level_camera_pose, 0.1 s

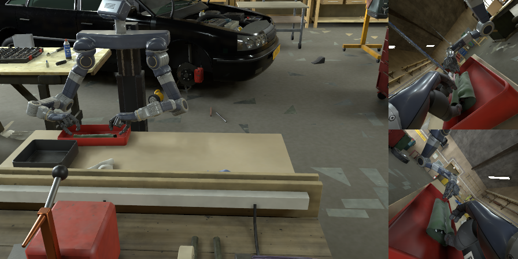R -644 855 1818, 52 83 -22, 84 -54 -5, 36, tips 15 21 125, 23 72 126, 6 72 125, -10 41 66, -22 39 59. L -419 857 1822, -54 83 -16, 84 54 -4, 36, tips 15 -21 124, 24 -72 125, 6 -73 125, -10 -40 66, -21 -39 59. Base. Camera 1744, 0 43 90, 100 1 0
R339714705552583478584446495036t500500500i500500500m500500500r500500500l500500500 L395714706446583484584554496036t500500500i500500500m500500500r500500500l500500500 B500500500

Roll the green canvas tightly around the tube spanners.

R337713705553583482584446495037t500499500i500501499 L397713706446583488584554496036t500500501m500499500r500500499
